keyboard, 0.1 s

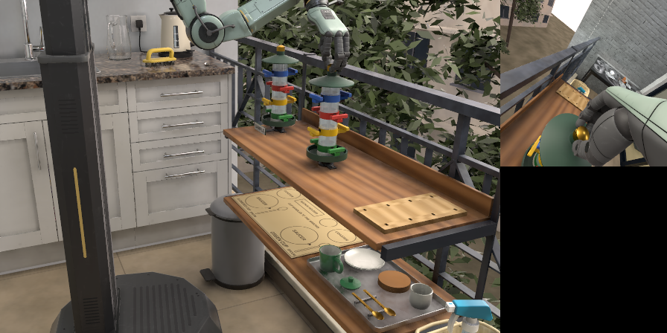R 241 263 1512, 0 100 0, 39 0 -92, 21, tips 19 36 148, 31 75 149, 7 76 149, -13 52 67. Base. Camera 570, 0 36 93, 100 -1 0

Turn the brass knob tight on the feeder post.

> q9 thumb 1 -1 0
